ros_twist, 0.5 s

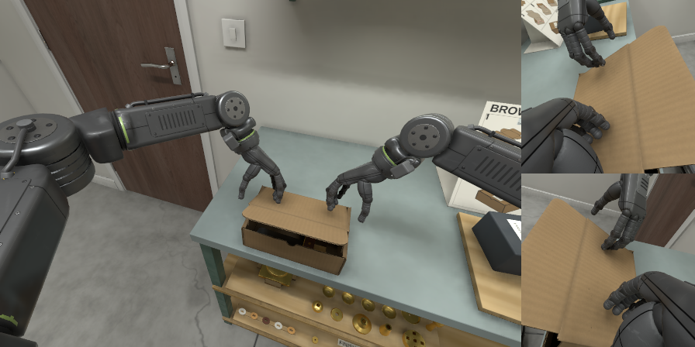R 476 -128 155, -38 1 -92, 54 81 -22, 54, tips 13 9 105, 17 74 106, 3 76 106, -10 76 102, -22 76 91. L 502 60 145, -41 14 -90, -22 95 24, 72, tips 12 2 104, 18 -83 105, 3 -80 105, -11 -82 102, -23 -82 89. Base. Head 7 42. Camera 138 10 550, 73 10 -67, 13 -99 0

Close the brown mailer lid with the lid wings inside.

right_twist: {linear: {x: 0.168, y: 0.068, z: -0.050}, angular: {x: 0.27, y: -0.41, z: 0.23}}
right_gripper: {position: 0.043}
right_thumb: {thumb_x: -0.001, thumb_y: -0.016, thumb_z: 0.002}
right_index: {index_x: 0.000, index_y: 0.002, index_z: -0.002}
right_middle: {middle_x: 0.000, middle_y: -0.008, middle_z: 0.000}
right_ring: {ring_x: 0.000, ring_y: -0.011, ring_z: 0.000}
right_little: {little_x: 0.001, little_y: -0.015, little_z: 0.000}
left_twist: {linear: {x: -0.033, y: -0.029, z: -0.011}, angular: {x: 0.11, y: 0.34, z: 0.60}}
left_gripper: {position: 0.081}
left_thumb: {thumb_x: 0.000, thumb_y: 0.008, thumb_z: -0.001}
left_index: {index_x: 0.000, index_y: -0.003, index_z: 0.000}
left_middle: {middle_x: 0.001, middle_y: -0.015, middle_z: 0.000}
left_ring: {ring_x: 0.000, ring_y: -0.007, ring_z: 0.000}
left_little: {little_x: 0.000, little_y: -0.006, little_z: -0.003}
cmd_vel: {linear: {x: 0.000, y: 0.000}, angular: {z: 0.000}}
head: {pan: 0.00, tilt: 0.00}
